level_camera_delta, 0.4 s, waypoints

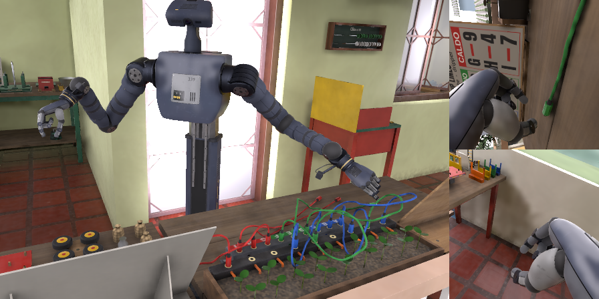R -629 396 1269, 5 92 -39, -84 -17 -52, 15, tips 15 25 124, 15 68 126, 6 43 74, -10 40 66, -21 39 59. L 578 565 1202, 73 68 5, -14 7 99, 15, tips 15 -26 124, 15 -68 125, 7 -44 75, -10 -40 66, -22 -39 59. Base. Camera 611, 1 32 95, 100 -4 0

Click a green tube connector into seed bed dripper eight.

R500500500500500500499t500500500i500500500m500500500r500500499l500500500 L498505500500489500499t500500500i500499500m500500500r500500500l500500500 B500500500
